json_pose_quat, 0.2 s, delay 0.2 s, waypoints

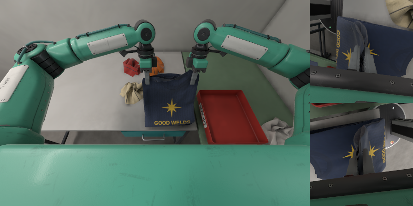R 509 -183 1040, -27 0 -96, -96 -2 27, 7. L 512 36 1038, -27 -1 -96, 96 1 -27, 7. Base. Head 0 58. Camera 125 -1 1456, 53 0 -85, 0 -100 0
{"right": {"position": [0.509, -0.183, 1.040], "rotation": [0.094, 0.707, -0.695, -0.096], "gripper": 0.007}, "left": {"position": [0.512, 0.036, 1.038], "rotation": [0.092, -0.697, -0.704, 0.101], "gripper": 0.007}, "base": [0.000, 0.000, 0.000], "head": [0.001, 1.011]}

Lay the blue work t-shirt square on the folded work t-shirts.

{"right": {"position": [0.525, -0.183, 1.022], "rotation": [0.104, 0.705, -0.693, -0.107], "gripper": 0.006}, "left": {"position": [0.528, 0.036, 1.020], "rotation": [0.105, -0.695, -0.702, 0.114], "gripper": 0.005}, "head": [0.004, 1.011]}
